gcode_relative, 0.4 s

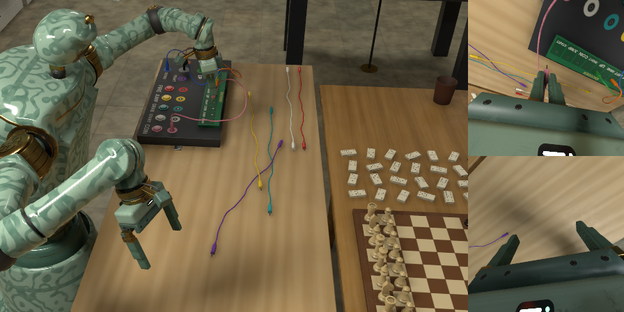R 489 -444 992, 32 -12 -94, -38 -92 -1, 110. L 525 271 941, 16 2 -99, -23 97 -2, 10. Base. Camera 693 -1248 1840, -5 80 -60, 100 7 1

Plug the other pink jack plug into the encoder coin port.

T2 G91 G1 X-15.6 Y75.1 Z-17.3 A3.3 B-15.7 C-19.3 S0.0
